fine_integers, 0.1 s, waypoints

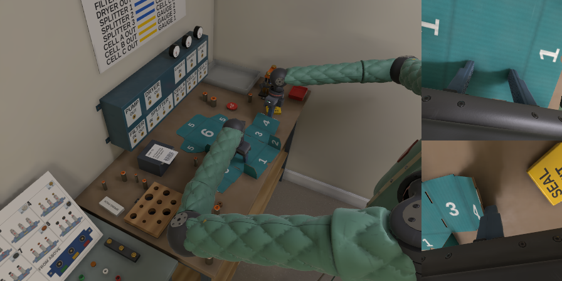R 694 -487 44, 0 14 -99, -1 -99 -14, 0. L 688 -197 17, 0 -31 -95, -100 2 0, 60. Camera 232 676 1034, 41 -60 -69, -81 -58 1
69384,-48732,4449,-29976,129,-30,0,68791,-19680,1706,20354,-20709,3201,6011

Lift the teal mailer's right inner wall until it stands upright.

69478,-42756,9227,-30002,-196,-46,0,68686,-19774,630,20348,-20716,3254,6018
